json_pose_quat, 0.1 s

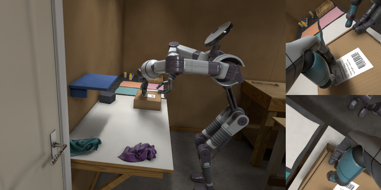R 540 -141 952, 85 0 -52, -52 0 -85, 15, tips 20 28 153, 30 65 154, 6 62 153. L 679 -35 946, 2 -1 -100, 0 100 -1, 30, tips 21 -33 153, 30 -83 154, 6 -84 154. Base. Camera 602 1715 1509, 5 -95 -32, -99 -7 7
{"right": {"position": [0.540, -0.141, 0.952], "rotation": [0.344, -0.617, 0.618, -0.347], "gripper": 0.015, "thumb": [0.020, 0.028, 0.153], "index": [0.030, 0.065, 0.154], "middle": [0.006, 0.062, 0.153]}, "left": {"position": [0.679, -0.035, 0.946], "rotation": [0.007, -0.002, 1.000, -0.007], "gripper": 0.030, "thumb": [0.021, -0.033, 0.153], "index": [0.030, -0.083, 0.154], "middle": [0.006, -0.084, 0.154]}, "base": [0.000, 0.000, 0.000]}

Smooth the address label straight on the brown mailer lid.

{"right": {"position": [0.540, -0.141, 0.947], "rotation": [0.343, -0.617, 0.618, -0.347], "gripper": 0.016, "index": [0.030, 0.066, 0.154], "middle": [0.006, 0.064, 0.154]}, "left": {"position": [0.679, -0.035, 0.942], "rotation": [0.006, -0.003, 1.000, -0.009], "thumb": [0.022, -0.032, 0.153], "middle": [0.006, -0.083, 0.155]}}
